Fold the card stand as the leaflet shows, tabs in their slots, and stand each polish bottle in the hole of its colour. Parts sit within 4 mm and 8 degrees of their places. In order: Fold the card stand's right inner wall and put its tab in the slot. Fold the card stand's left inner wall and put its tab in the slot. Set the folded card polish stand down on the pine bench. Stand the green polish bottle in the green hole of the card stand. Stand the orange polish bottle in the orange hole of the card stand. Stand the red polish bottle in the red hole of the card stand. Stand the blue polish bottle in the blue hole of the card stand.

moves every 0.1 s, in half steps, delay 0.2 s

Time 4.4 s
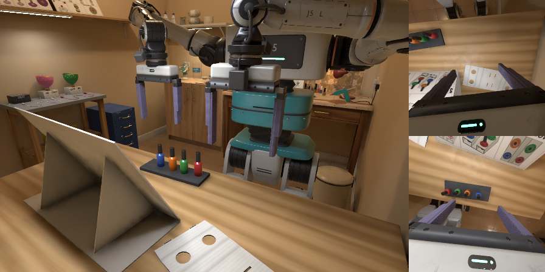C520 R463558441500600500412500548128e440472510 L519553370500600500588500452128e594492364

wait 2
R497500500500502500500
R493498501500504500500
R490496504497506500500
R486494506497510500500e501506521
R483494506497512500500e504502524
R482494507496514499500e504506527
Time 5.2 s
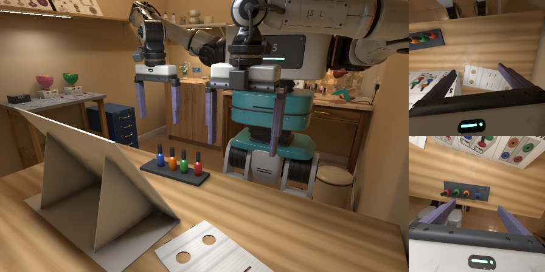C520 R462558442500600499414500551128e440473512 L519553370500600500588500452128e594492364

R480494509494516497500e504512533
R479494510493516499500e506516531
R480496509493518499500e504522533
R482498507493518496500e503526534
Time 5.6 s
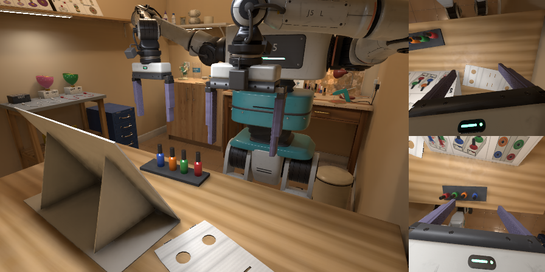C520 R458557443501600496420504559128e441475518 L519553370500600500588500452128e594492364

R483498506493518493500e502530533
R487500504493518493500e502534530
R493502501491518492500e501538524
R497502497491516492500e499544521
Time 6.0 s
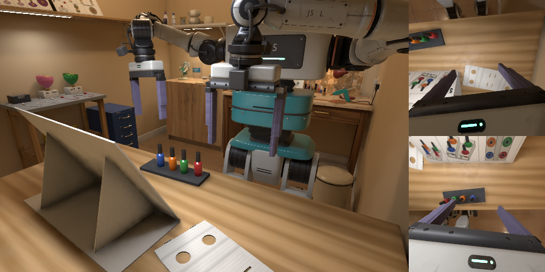C520 R454556445504599489429510569128e441481526 L519553370500600500588500452128e594492364

R500504492491514489500e496548516
R506506489491512489500e496548510
R511506483491510489500e494548503
R517504477493508487500e490548493
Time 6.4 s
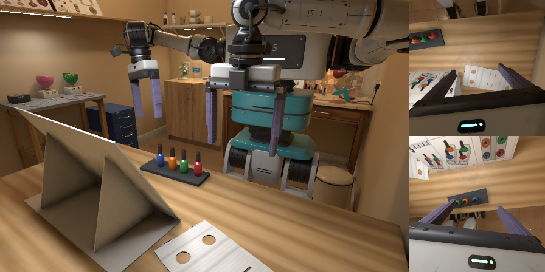C520 R453556444510598482439520577128e441491531 L519553370500600500588500452128e594492364

R521504473494506489500e487550484
R524504470494502489500e487548479
R527502467494498492500e487542473 Le501500501
R528498466496498493500e484536468
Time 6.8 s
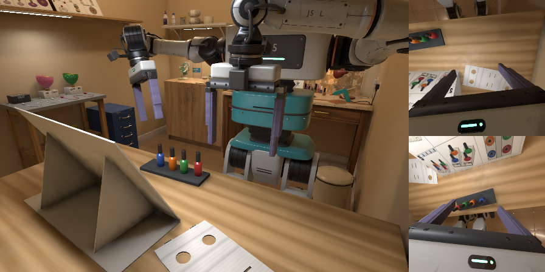C520 R457557439517596476446530579128e439501530 L519553370500600500588500452128e594492364

R531496463497496494500e483530460
R532496465497494497500e484520456
R531494466499492499500e484510459
R528492469499492499500e487506459
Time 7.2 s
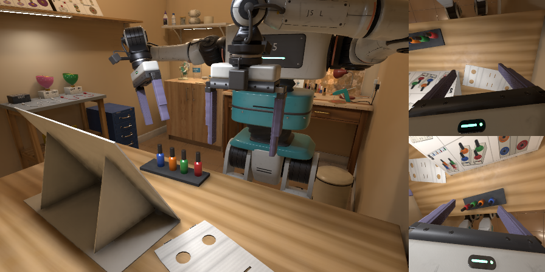C520 R463557432523594473447535577128e436510523 L519553370500600500588500452128e593492364

R525490472499492501500e489502460
R523492474501492504500e489496458
R520490477500492506500e491490460
R515490479501494507500e493488459
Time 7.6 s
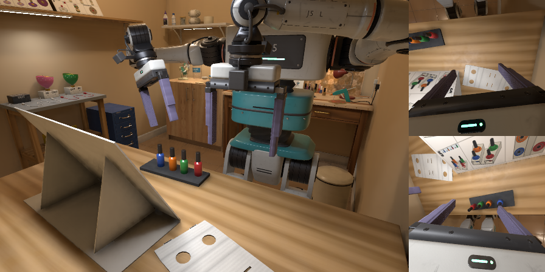C520 R469556425525593474442536573128e433511513 L519553370500600500588500452128e593492364

R514492483501494507500e494486466
R510492484501494507500e496484467
R508494486501496507500e496480473
R507494490501496507500e497484477
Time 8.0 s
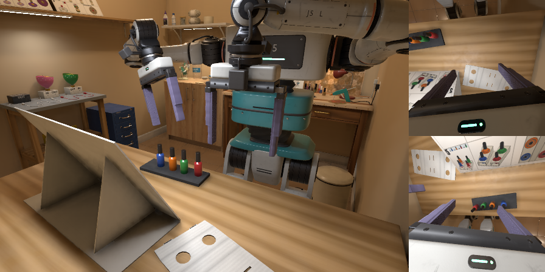C520 R473554420521595476437532571128e432509504 L519553370500600500588500452128e593492364

R504494493500496506500e499490484
R503496494501498504500e499492484
R501496496501500504500e500490489 Le500498500
Re500494494
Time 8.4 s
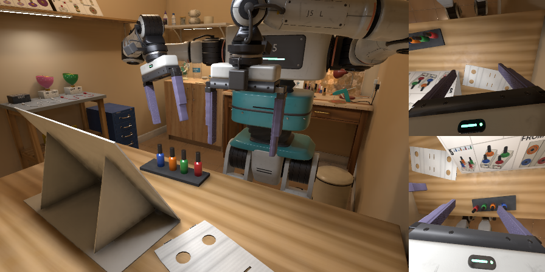C520 R474553418517596478433528569128e431506499 L519553370500600500588500452128e593492364

hold
hold
hold
R513506496501500493460 L499492501500498500460
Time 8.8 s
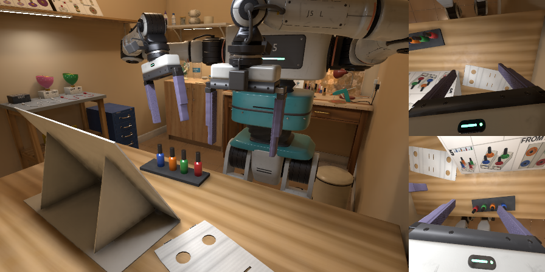C520 R475552418515597479432526569128e431504497 L519553370500600500588500452128e593492364

R528512491506502486460 L497482503499496501460
R552524479511504475460 L496462507499492501460
R573536463514504466460 L494442511497488503460
R580546447515504467467e510526419 L492428514497486503463
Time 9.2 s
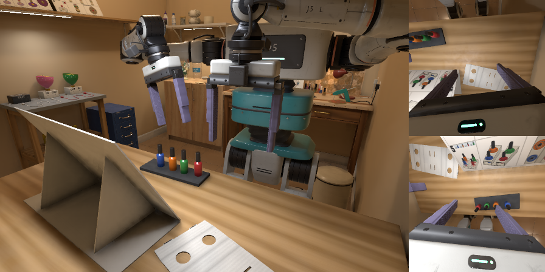C520 R479554416522596481435529571105e431505495 L518550371499600499589500454109e593491364

R575552433517502474500e515528408 L492422520497484503500
R559554421514500486500 L493420521497480503500
R545554412510500499500 L493422521496480504500
R528556407507500513500 L494424523497480506500
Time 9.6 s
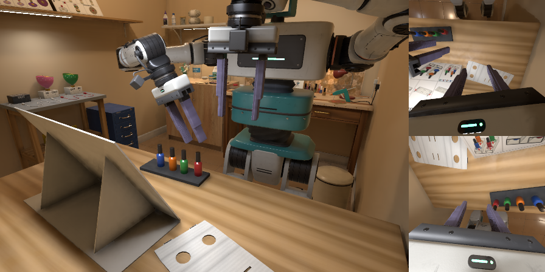C520 R495564404542590493444532576061e433511479 L517534374497600497593501464061e592483366

R514558401506498523500 L496424527499480504500e497452523
R500558398503498531500 L497428531500478506500e502438530
R487558397502498538500 L497432531500478506500e504440533
R477556404497498542500 L499448524499482504500
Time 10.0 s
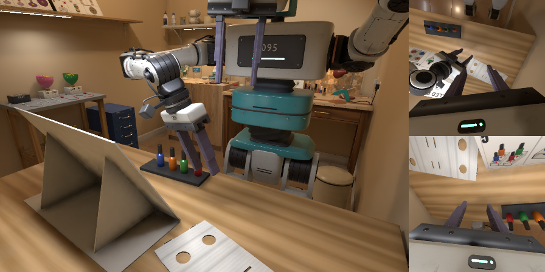C520 R501577383533594500440521577061e444515454 L516517380494600494598504480061e590473371

R473554417496498541500 L499468516500488503500
R476544445497498531500 L500486508
R484532470497498520500
R490516487 L500500500
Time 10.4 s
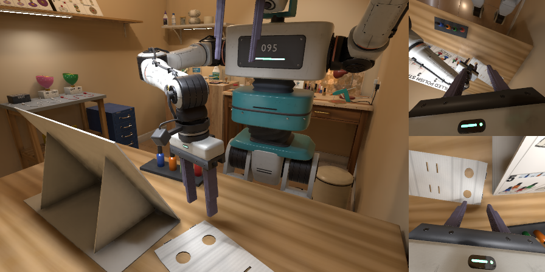C520 R497589364506600501435503576061e462514434 L515507384492599493599507492061e591464376

hold
hold
hold
R499516499e501498499
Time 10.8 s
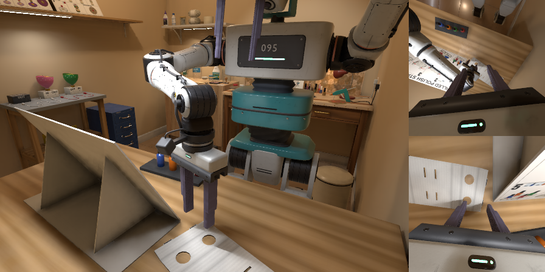C520 R495592362500600500434500576061e467515431 L515507385492599493599507491061e591464376

R499532499e506508497
R500540500
R500542500
R500534500
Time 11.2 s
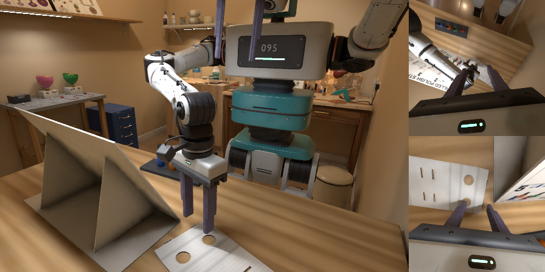C520 R495597362500600500435500576061e468516430 L515507385492599493599507491061e591464376

R500524500
hold
hold
R500504500500500500482
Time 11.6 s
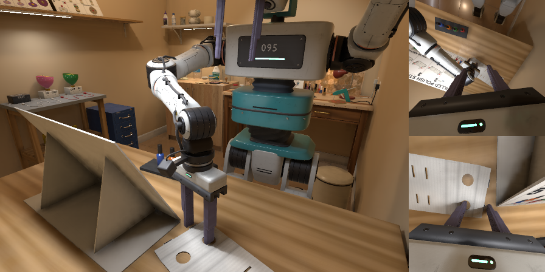C520 R495603362500600500434500576061e469520430 L515507385492599493599507491061e591464376

hold
hold
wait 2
R500504500
R500504500500500500495
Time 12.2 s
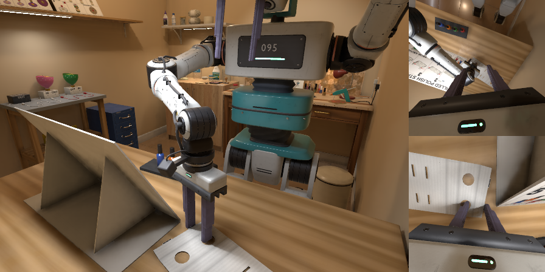C520 R495603362500600500434500575047e469520430 L515507385492599493599507491061e591464376

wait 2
R501494501 L500496503500498500473
R506480503499502499500 L500490506500496500500
R516458510500502494500 L501484510501494501500
R530440518504502490500 L500480514500490503500
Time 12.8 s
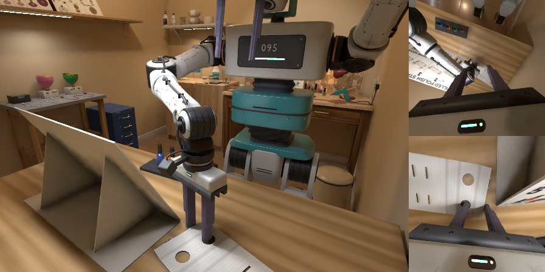C520 R496602362500600500434500576047e469520430 L515507385492599493599507492061e591464376

R545428528506502486500 L501478516500490503500
R557424539506504480500e476472510 L503478517500490503500
R565426548508504475500e473474516 L500480517500490503500
R568430554510504470500 L500484517503490503500
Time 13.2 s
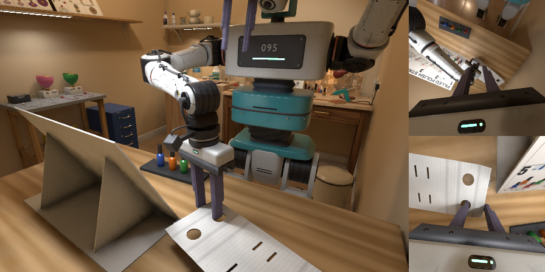C520 R503589367508600502436504577047e465516432 L516502388491599493600509499034e591462378

R569432558508502466500 L503486517503490503500
R569436563507502465500 L503486517501490501500
R567440572508502460500 L503488517501490501500
R562442576507500456500 L503490517501490501500
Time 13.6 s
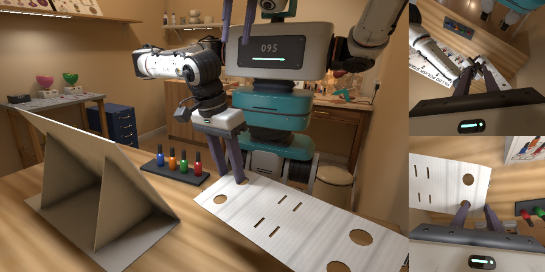C520 R518573379530595507440514579047e458512437 L516499391489599493599511507034e591459379

R555444580504500450500 L503492517503490503500
R546448588504498445500e449548579 L503494520503490503500
R529456590503496443500e454552589 L504498521503488503500
R512466588501494445500 L504502521503490503500
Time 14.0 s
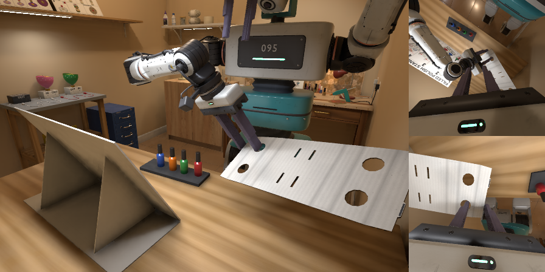C520 R531561396559580509447530580047e449518447 L517496395488599494598513515034e592458381

R492478579500492446500 L504504518501490501500
R472486571497490449500 L504506516501492501500
R455494562497490455500 L503510514503492503500
R439500555496488459500 L503514511503494503500
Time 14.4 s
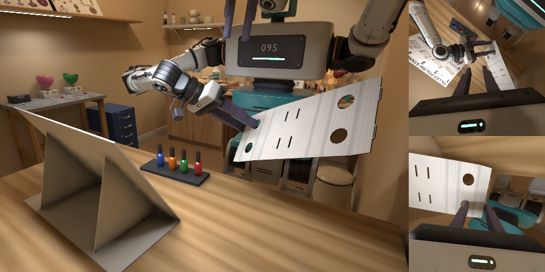C520 R531554414585551512459549577047e440530469 L518497400487599494596514523034e593456381

R425506547497486463500 L503518511503494500500
R417510541497486466500 L501522510503494500500
R419512533499488473500 L500524508
R429512523497488480500 L500524506501498501500e506502497
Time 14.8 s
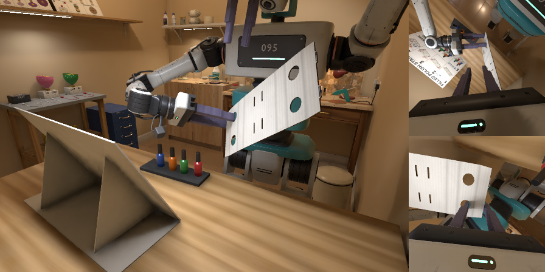C520 R517554425595524519470562573047e438537485 L518500402486599495595515528034e594457380

R451510513497490489500 L500522503
R472506506500494494500 L499518501500498500500
R489504503 L499512501
hold
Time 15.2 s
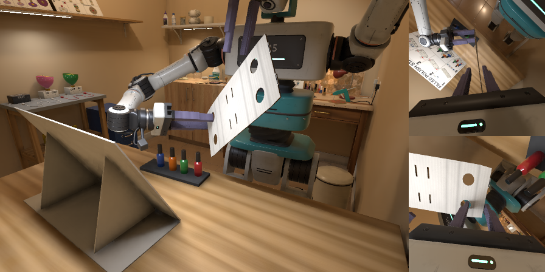C520 R504556430596512525474567569047e439540488 L518505403485599496594515529034e595458379

R500502500
hold
hold
L501500499501500501500
L503506497503500500494
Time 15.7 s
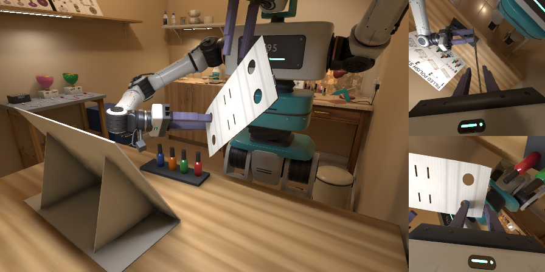C520 R503557430596511526473567569047e439540487 L518506404486599495594515530034e595458379

L500530492
L497554486
L496562482
L496556484
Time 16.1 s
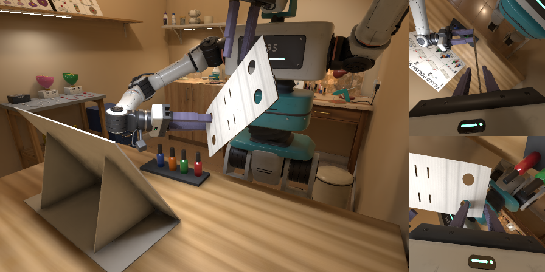C520 R503557430596511526473567569047e439540487 L518509403485599497594515530028e596460377

L496546490
L496536496
L497522500
L497510500500500500472
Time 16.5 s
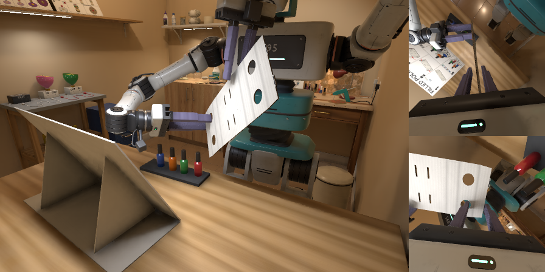C520 R503557430596511526473567570047e439540487 L517521400486599497594515530028e596466373

L500504500
L500502500
hold
hold
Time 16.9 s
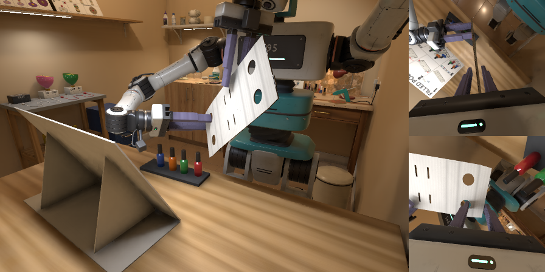C520 R503557430596511526473567570047e439540487 L517524400486599497594515530028e595467373

hold
hold
hold
hold
hold
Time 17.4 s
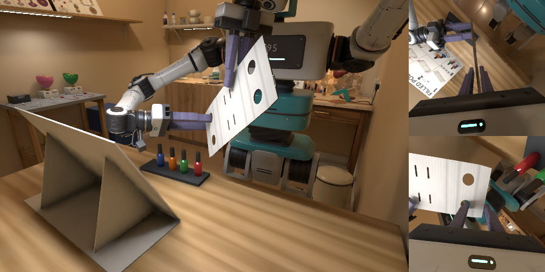C520 R503557430596511526473567570047e439540487 L517524399486599497594515530007e595467373

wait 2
R496500499500496506512e497488489
R490500499500490508500
R489500497500490506500 L499500499500496500500
R487502496500492500500 L494502500500492497500
